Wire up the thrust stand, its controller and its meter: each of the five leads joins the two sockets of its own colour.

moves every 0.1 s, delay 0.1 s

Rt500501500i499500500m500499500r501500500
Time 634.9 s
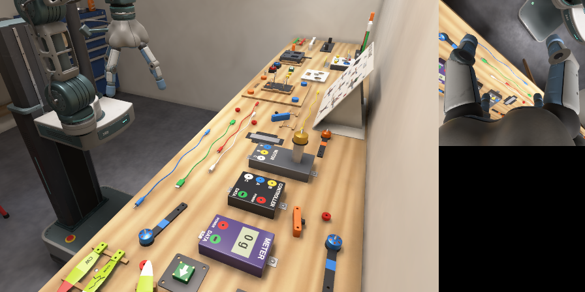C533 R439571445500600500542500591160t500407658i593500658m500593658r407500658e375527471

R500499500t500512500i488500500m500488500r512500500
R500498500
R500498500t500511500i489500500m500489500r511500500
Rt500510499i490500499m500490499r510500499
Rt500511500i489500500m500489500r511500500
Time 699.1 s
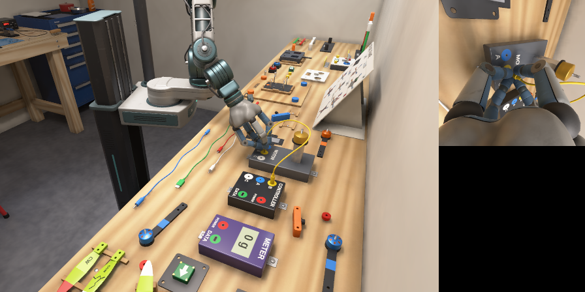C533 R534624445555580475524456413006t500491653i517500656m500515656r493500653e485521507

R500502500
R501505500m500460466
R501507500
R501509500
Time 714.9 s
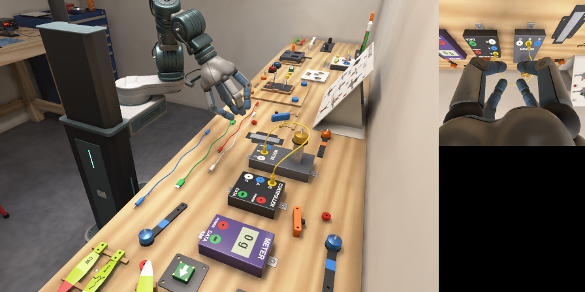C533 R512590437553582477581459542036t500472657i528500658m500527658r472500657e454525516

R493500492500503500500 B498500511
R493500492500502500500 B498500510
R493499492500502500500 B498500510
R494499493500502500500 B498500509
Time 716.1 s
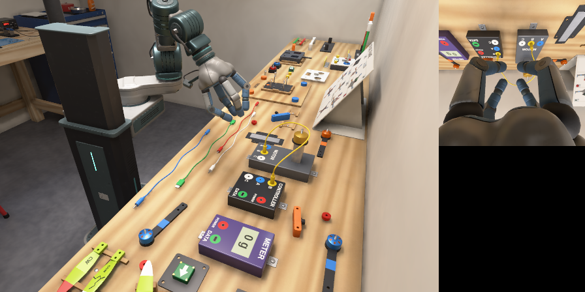C533 R511590436552582476582459541036t500472657i528500658m500527658r472500657e452525514

R497500496500501500500 B499500503
R497500497 B500500502
R498500498 B500500502
R498500499500501500500
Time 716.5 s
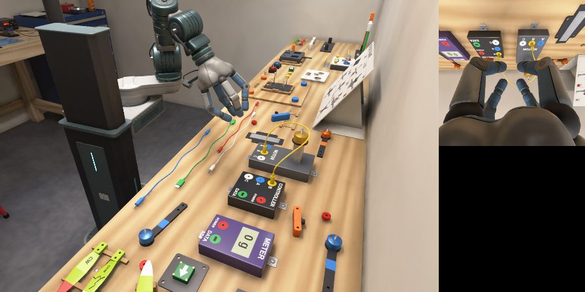C533 R511590435552582476582459540036t500472657i528500658m500527658r472500657e452525514

R502500502500500500500
R506500507500499500500 B499500500
R506500507 B498500499
R503500504 B497500499
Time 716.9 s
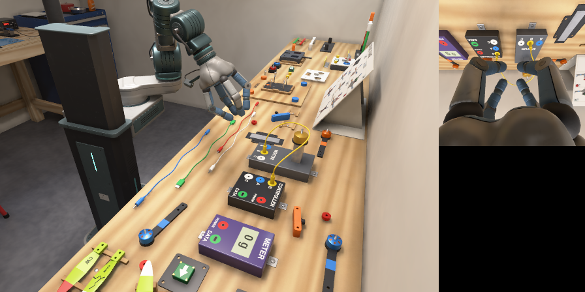C533 R512590437552582477582459541036t500472657i528500658m500527658r472500657e452525515

R502500503 B496500499
R502499505 B495500500
R502499507 B494500500
R502500508 B493500500
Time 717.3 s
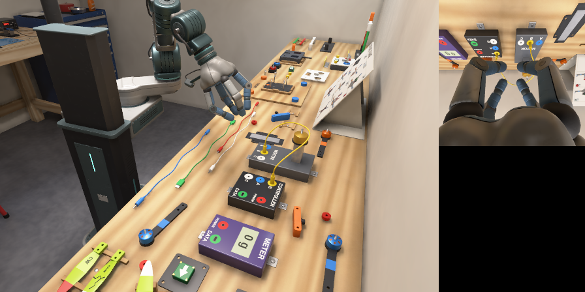C533 R512590436552582477582459541036t500472657i528500658m500527658r472500657e452525514

R502501508 B492500500
R503500508 B490500500
R503499509 B489500500
R504500510 B489500501
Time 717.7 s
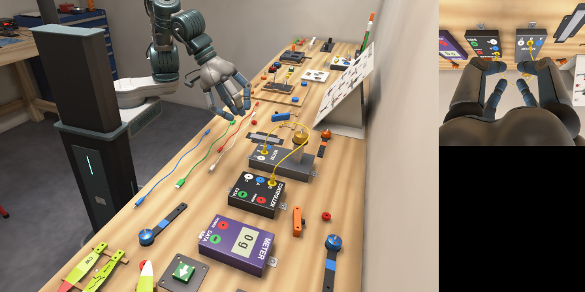C533 R512590436552582476582459541036t500472657i528500658m500527658r472500657e450524514

R505500512 B489500501
R504500513 B487500500
R504500513 B486500500
R504500513 B486500500
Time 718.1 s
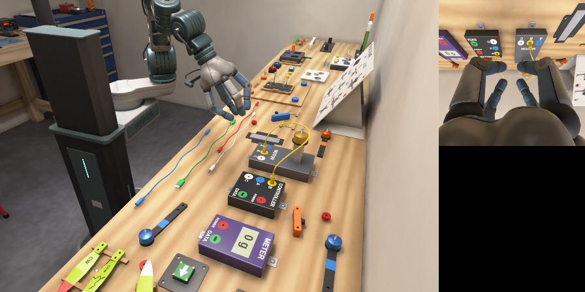C533 R512590436552582476582459541036t500472657i528500658m500527658r472500657e448523513

R505500514 B486500500
R505500515 B485500500
R505500514 B484500500
R505499515 B484500500
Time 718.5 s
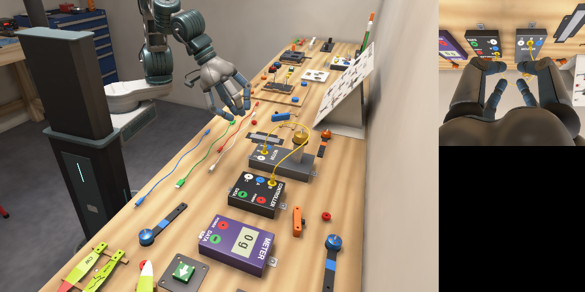C533 R512590436552582477582459541036t500472657i528500658m500527658r472500657e446522512

R505500516 B484500500
R506500516 B484500500
R506500515 B484500500
R506500515 B483500500
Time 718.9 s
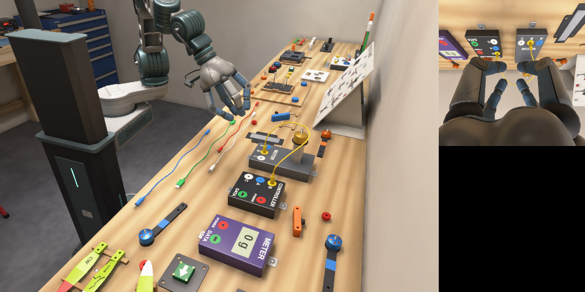C533 R512590436552582477582459541036t500472657i528500658m500527658r472500657e442522510

R505500516 B483500500
R505500516 B484500500
R506499516 B484500500
R506500515 B484500500
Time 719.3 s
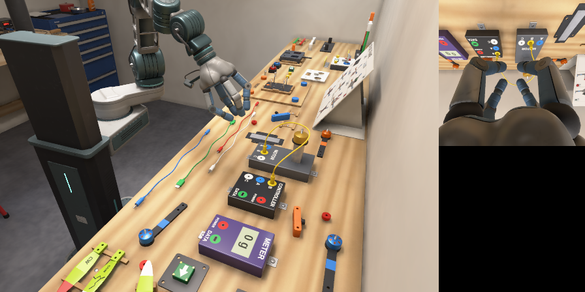C533 R512590436552582476582459541036t500472657i528500658m500527658r472500657e439521508

R505500514 B484500500
R505500515 B485500500
R505500514 B486500500
R505500514 B486500500
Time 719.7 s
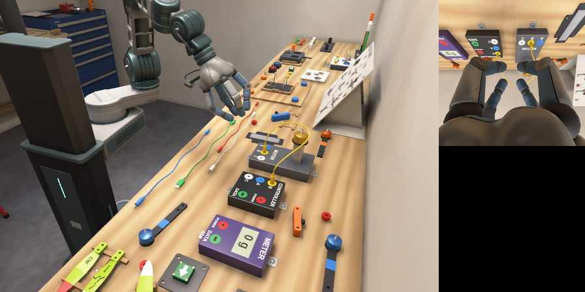C533 R512590436552582477582459541036t500472657i528500658m500527658r472500657e436520506

R504500512 B486500500
R504500512 B487500500
R504499511 B489500500
R504499511 B489500500
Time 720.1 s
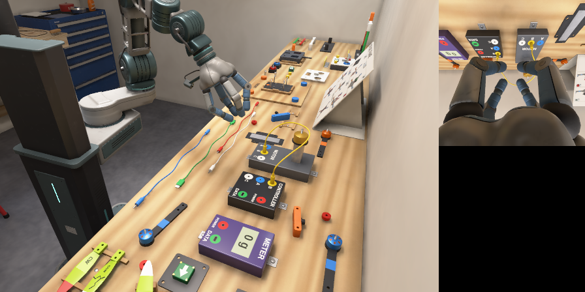C533 R512590435552582477582459541036t500472657i528500658m500527658r472500657e432520503

R503500510 B490500500
R502500508 B491500500
R503500508 B492500500
R503500508 B493500500
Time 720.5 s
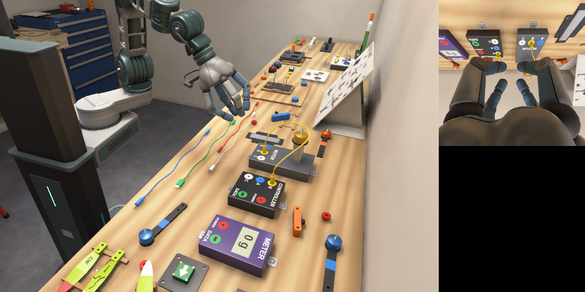C533 R512590435552582477582459541036t500472657i528500658m500527658r472500657e430520501

R502500506 B494500500
R501500505 B495500500
R501500503 B496500500
R501500502 B497500500
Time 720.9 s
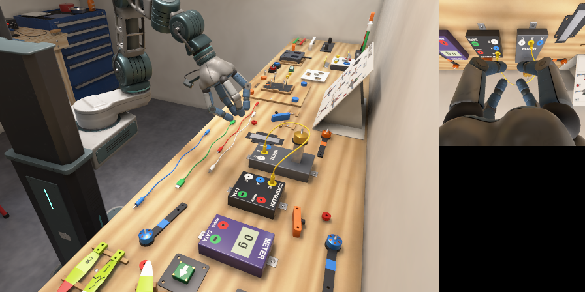C533 R512590435552582477582459541036t500472657i528500658m500527658r472500657e429520500

R501500502
R501500502500499500500
R501500504
R501500503 B499500499
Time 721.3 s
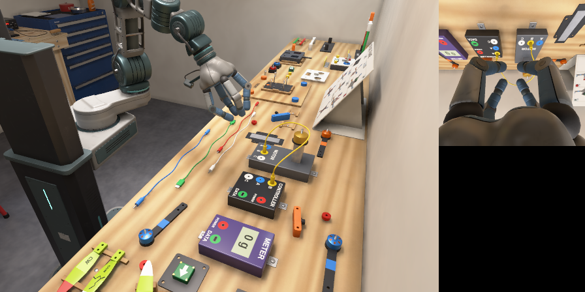C533 R512590436552582477582459541036t500472657i528500658m500527658r472500657e428520500

R501500503 B499500498
R501500502 B500500497
R501500503 B501500496
R501499503 B500500496
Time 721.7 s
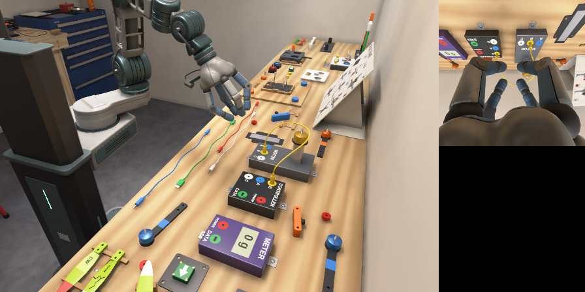C533 R512590436552582477582459541036t500472657i528500658m500527658r472500657e428520500

R500499502 B500500495
R500500502500499500500 B500500495
R501500505 B500500494
R502500505500499500500 B500500494
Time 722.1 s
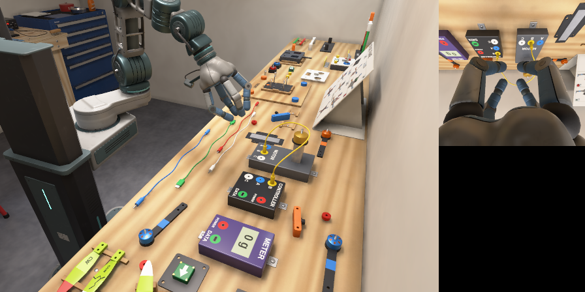C533 R512590436552582476582460540036t500472657i528500658m500527658r472500657e428519500

R501500505500499500500 B500500493
R501500506500498500500 B500500493
R501500506 B500500492
R502500507500498500500 B500500491
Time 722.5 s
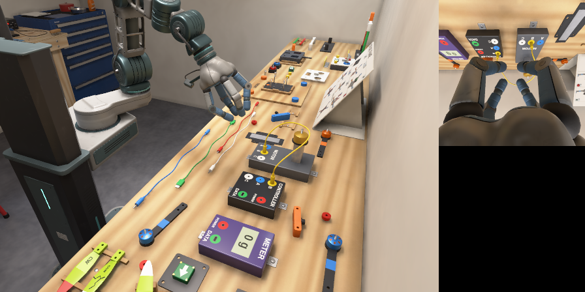C533 R512590435552582476582459540036t500472657i528500658m500527658r472500657e429519500

R502500507 B500500490
R502500508500498500500 B500500490
R502500509500498500500 B500500490
R502500510500498500500 B500500490
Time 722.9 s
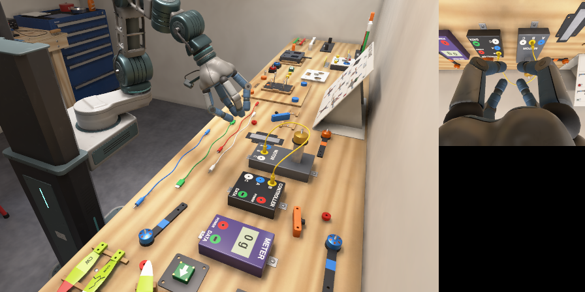C533 R512590435552582476582459540036t500472657i528500658m500527658r472500657e429519500

R502500510500498500500 B500500489
R503500510500498500500 B500500488
R503500510500498500500 B500500487
R503500511500497500500 B500500486
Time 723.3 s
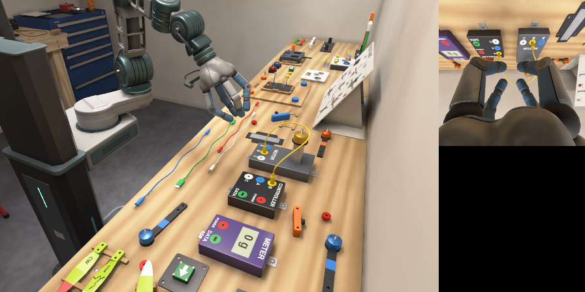C533 R512590435552582476582460540036t500472657i528500658m500527658r472500657e429519500

R503500511500497500500 B500500486
R503500512500497500500 B500500486
R503500513500497500500 B500500485
R503500514500497500500 B500500484
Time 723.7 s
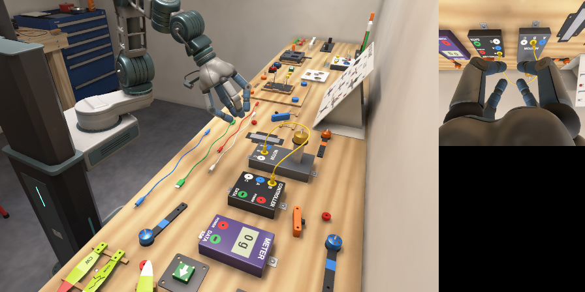C533 R512590434552582476582460540036t500472657i528500658m500527658r472500657e429519499

R504500514500497500500 B500500484
R504500514500497500500 B500500484
R504499515501497500500 B500500484
R504499516501496500500 B500500483
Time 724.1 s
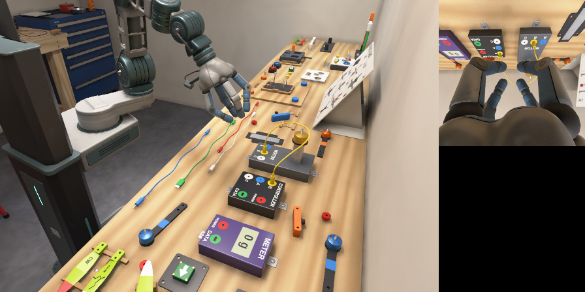C533 R512590434552582475583460539036t500472657i528500658m500527658r472500657e430519500

R503500516500496500500 B500500482
R503501515500497500500 B500500481
R504500516500497500500 B500500481
R505500517500496500500 B500500481
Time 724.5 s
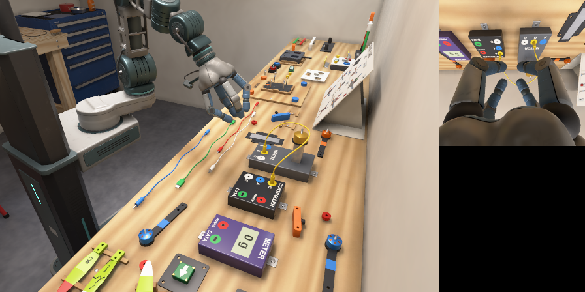C533 R511590433552582475583459539036t500472657i528500658m500527658r472500657e430518499

R504500518500495500500 B500500481
R504500518500496500500 B500500481
R505500518500496500500 B500500480
R505500519500496500500 B500500479
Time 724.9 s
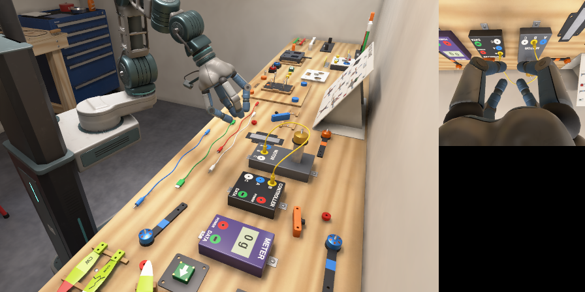C533 R511590433552582475583459539036t500472657i528500658m500527658r472500657e430518500

R505500518500496500500 B500500479
R504500519500495500500 B500500479
R505499520500495500500 B500500478
R505500520500496500500 B500500478
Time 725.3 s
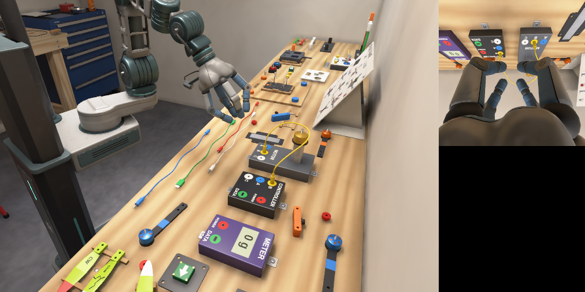C533 R511590433552582475583459539036t500472657i528500658m500527658r472500657e430518500

R505501520501496500500 B500500478
R505500520501495500500 B500500478
R505499521500495500500 B500500477
R505500521500495500500 B500500477
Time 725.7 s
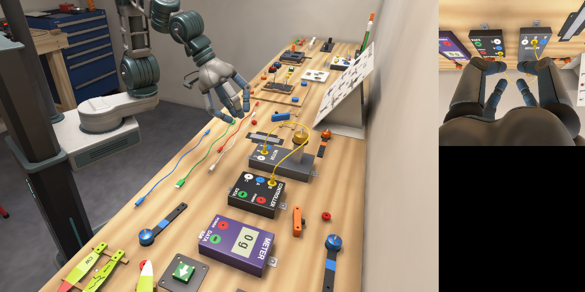C533 R511590433552582476583459539036t500472657i528500658m500527658r472500657e430518499

R505500521500495500500 B500500477
R505500521500495501500 B500500477
R505500522500495500500 B500500476
R506500522500495500500 B500500476
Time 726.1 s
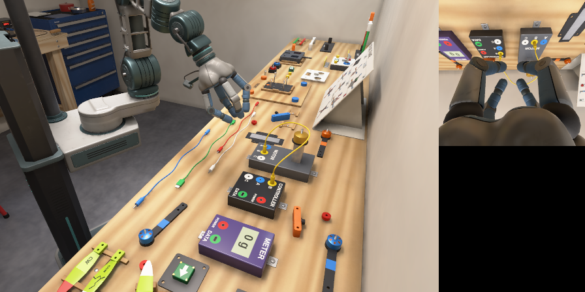C533 R511590433552582475583460539036t500472657i528500658m500527658r472500657e430518500

R506500521500495500500 B500500476
R506500522500495500500 B500500476
R505500523500495500500 B500500476
R505500523500495500500 B500500476
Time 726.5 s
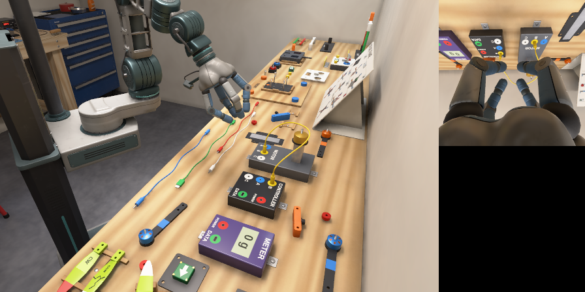C533 R511590433552582475583460539036t500472657i528500658m500527658r472500657e430518499

R506500523500495500500 B500500475
R506500523501495500500 B500500475
R506500523501495500500 B500500475
R506500523500494500500 B500500475
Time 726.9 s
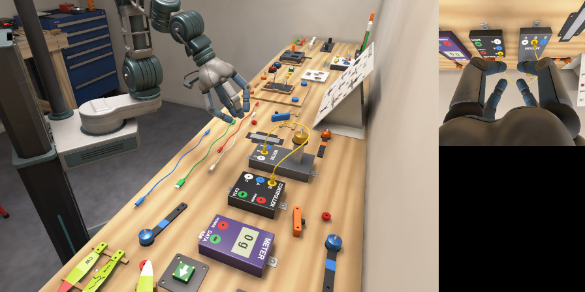C533 R511590433552582475583459539036t500472657i528500658m500527658r472500657e430518499

R506500523500494500500 B500500475
R505500523500495500500 B500500476
R506500523500495500500 B500500476
R506499523500495500500 B500500475
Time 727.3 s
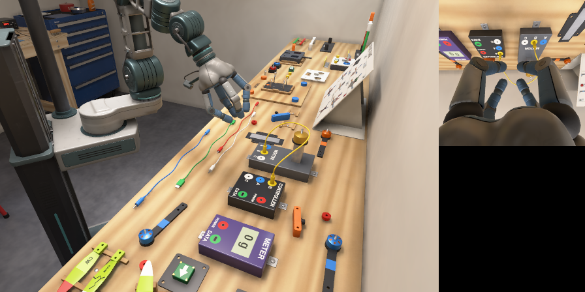C533 R511590433552582475583460539036t500472657i528500658m500527658r472500657e430518499

R506500523500495500500 B500500475
R505500523500495500500 B500500475
R505500523500494500500 B500500475
R505500523501494500500 B500500475
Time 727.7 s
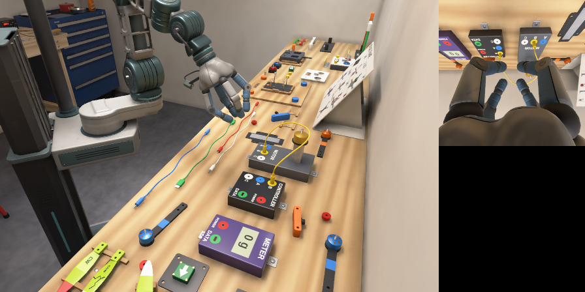C533 R511590434552582475583460539036t500472657i528500658m500527658r472500657e429518499

R506500523501495500500 B500500476
R506500523500495500500 B500500476
R506500523500495500500 B500500476
R506500523500495500500 B500500476
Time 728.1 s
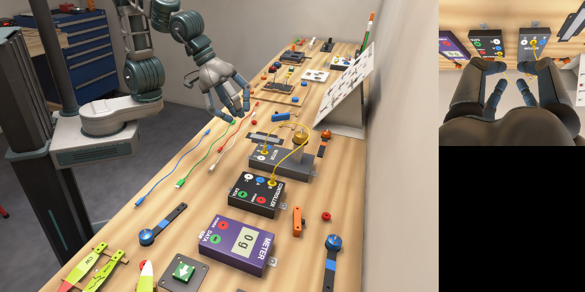C533 R512590434552582476583459539036t500472657i528500658m500527658r472500657e429518499

R505500522500495500500 B500500476
R505500522500494500500 B500500476
R505500522500494500500 B500500477
R506500523500495500500 B500500477
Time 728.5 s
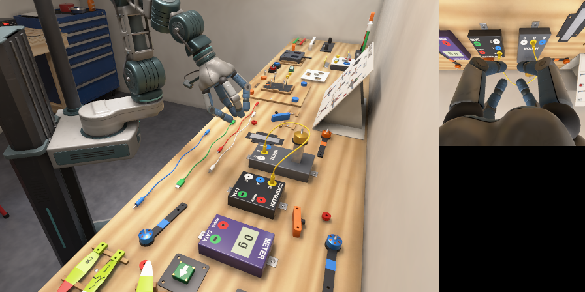C533 R512590434552582476582460540036t500472657i528500658m500527658r472500657e428519498

R505500523500495500500 B500500477
R505500522500495500500 B500500477
R505500521501495500500 B500500477
R506500521501495500500 B500500478
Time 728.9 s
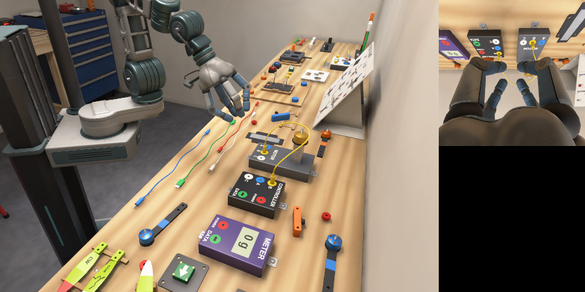C533 R512590435552582476582459540036t500472657i528500658m500527658r472500657e427519498

R505500521500495500500 B500500478
R505499521500495500500 B500500478
R505499521500496500500 B500500478
R505500520500496500500 B500500479
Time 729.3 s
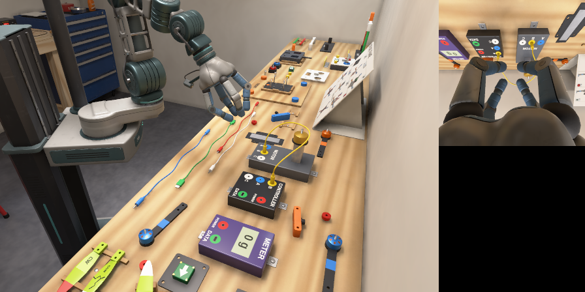C533 R512590435552582476582459540036t500472657i528500658m500527658r472500657e426519497

R505501520500495500500 B500500480
R505500520500495500500 B500500480
R504500519500496500500 B500500480
R504500519500496500500 B500500480
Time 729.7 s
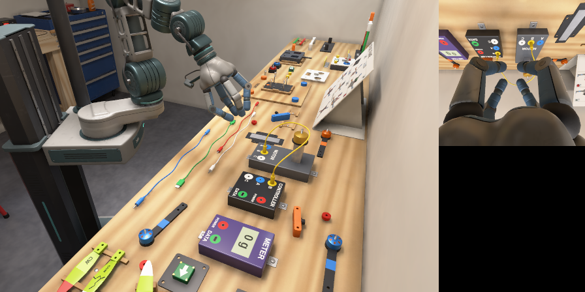C533 R512590436552582476582460540036t500472657i528500658m500527658r472500657e425519497

R504500519500495500500 B500500481
R504500518500496500500 B500500481
R504500518500496500500 B500500482
R504500517500496500500e498499506 B500500482
